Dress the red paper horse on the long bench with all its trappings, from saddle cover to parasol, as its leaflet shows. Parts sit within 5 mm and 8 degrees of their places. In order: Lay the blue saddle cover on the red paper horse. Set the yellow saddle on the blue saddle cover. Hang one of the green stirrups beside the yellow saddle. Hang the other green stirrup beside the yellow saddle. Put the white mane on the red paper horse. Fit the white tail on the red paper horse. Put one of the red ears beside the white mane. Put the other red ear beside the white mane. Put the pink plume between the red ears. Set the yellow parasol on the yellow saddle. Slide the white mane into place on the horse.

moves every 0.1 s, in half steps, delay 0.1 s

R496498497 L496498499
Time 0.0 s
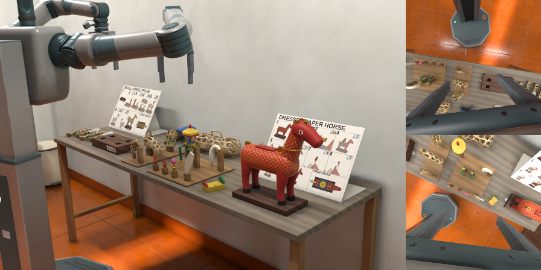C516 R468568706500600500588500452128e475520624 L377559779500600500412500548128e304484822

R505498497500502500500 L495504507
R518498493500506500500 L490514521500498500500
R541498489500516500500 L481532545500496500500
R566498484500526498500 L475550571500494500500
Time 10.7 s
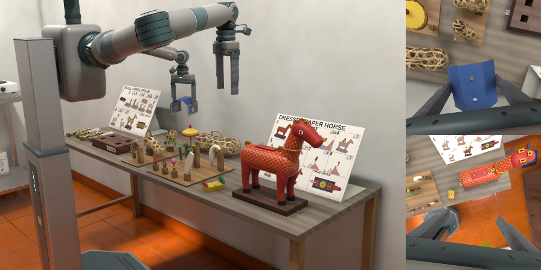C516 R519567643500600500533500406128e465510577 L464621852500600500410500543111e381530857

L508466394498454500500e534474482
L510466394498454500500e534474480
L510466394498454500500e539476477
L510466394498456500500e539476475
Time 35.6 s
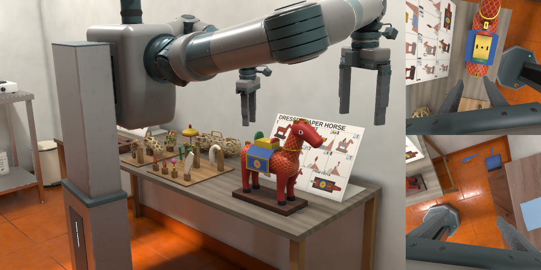C516 R599567525500600500533500406128e546510459 L537606676502600502459502409051e475514730

L421542595500454498500e410518556
L421544597500454498500
L421546597500454498495
L423546595500454498500
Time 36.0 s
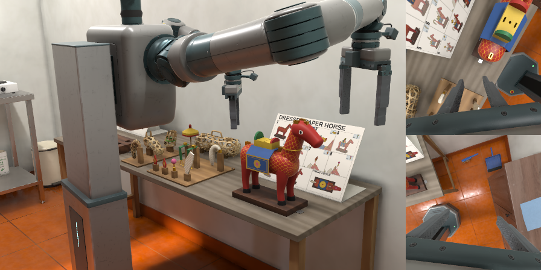C516 R599567525500600500533500406128e546510459 L525613691502600502483502402046e463517738

L423546595500454498497
L421546597500454498500e398528536
L421546597500454498500e399526530
L421546597501454496500e396524525
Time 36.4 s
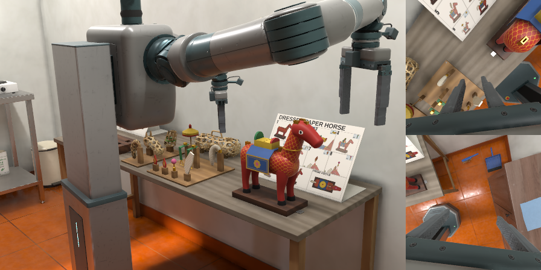C516 R599567525500600500533500406128e546510459 L512621707503600503510502401043e444522746

L421548597501454496495
L423546595501454496500
L423546595500454498497
L423546597500454498500
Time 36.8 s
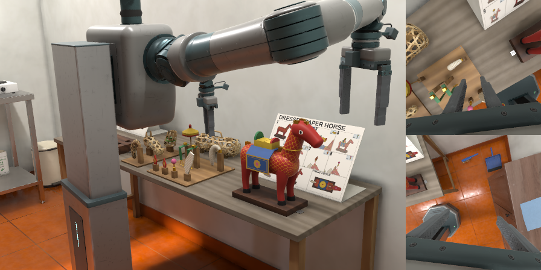C516 R599567525500600500533500406128e546510459 L499629723504600503537502407035e426527749

L423546595501454496500e410524501
L423546593501456496500e417516499
L433540583501462496497
L447530565500470498500
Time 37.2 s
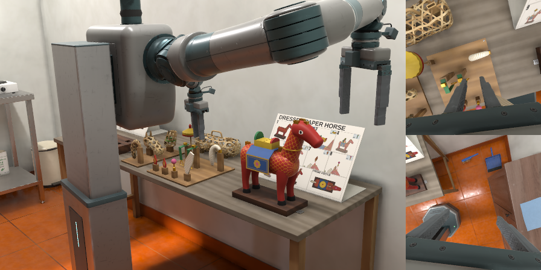C516 R599567525500600500533500406128e546510459 L486637740505600504560500420032e410531750

L466518540500480498500
L482508519
hold
hold
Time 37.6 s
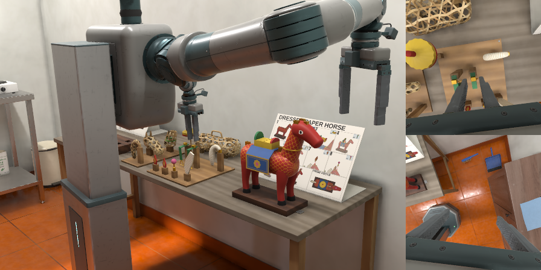C516 R599567525500600500533500406128e546510459 L480641747505600505569500428032e402533749

hold
L498498500
hold
L500502500
L500510500
L500522500
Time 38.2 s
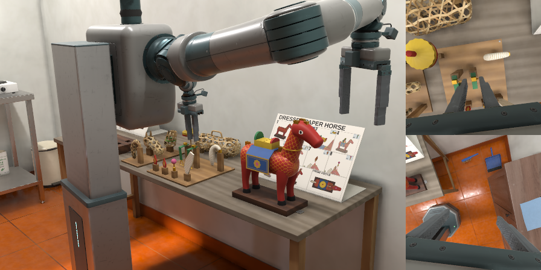C516 R599567525500600500533500406128e546510459 L481641747505600505569500428032e403533749

L498536500500498500500
L498542500
L500536500
L500524500
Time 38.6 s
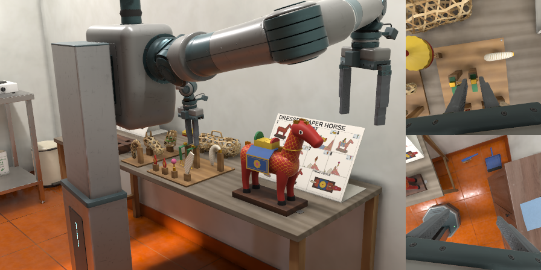C516 R599567525500600500533500406128e546510459 L481647747505600505570500428032e404535749

hold
hold
hold
L498500500502500498479
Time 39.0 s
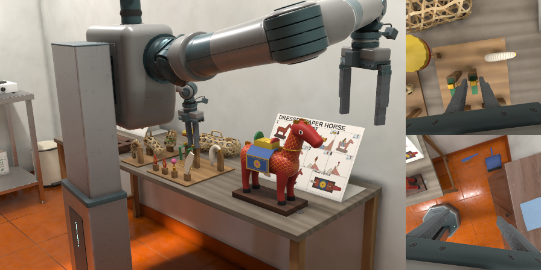C516 R599567525500600500533500406128e546510459 L481649747505600505570500428032e405537749

hold
hold
L498500500500500500500
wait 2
L498484500
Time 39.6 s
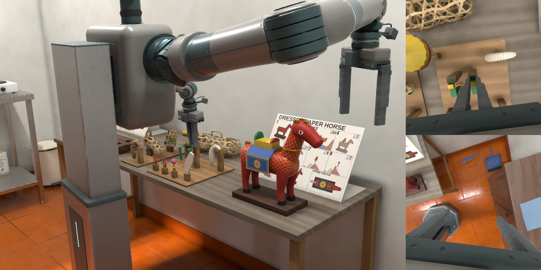C516 R599567525500600500533500406128e546510459 L481649747505600506570500428015e405537749

L498462498
L505426487e492468500
L515402472e498458502
L532398447498500502500e520458504
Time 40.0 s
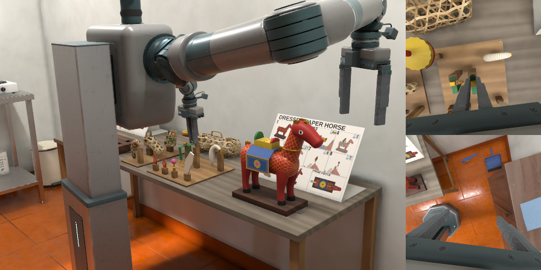C516 R599567525500600500533500406128e546510459 L482640745506600506570500428015e403533749

L549408426e548462503
L560418409
L565424402
L566424400498500502500
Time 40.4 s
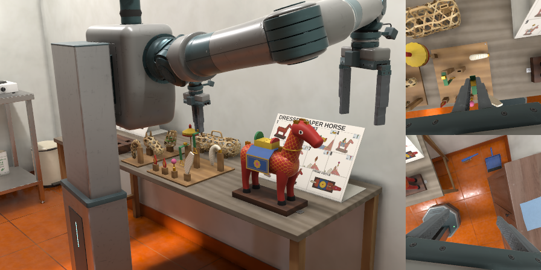C516 R599567525500600500533500406128e546510459 L490626734505600505570500428015e409528750

L564424400e593460495
L565422402498502502500
L563424402498502502500
L565424402498500502500
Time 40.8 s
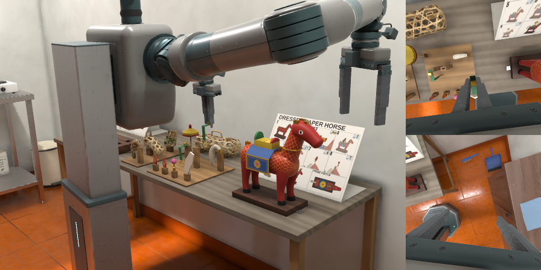C516 R599567525500600500533500406128e546510459 L502613717504600505570500428015e424521749

L563426402496500501500e605458473
L565424402e606454467
L563424402498500502500e603448462
L564424400498500502500e604450456
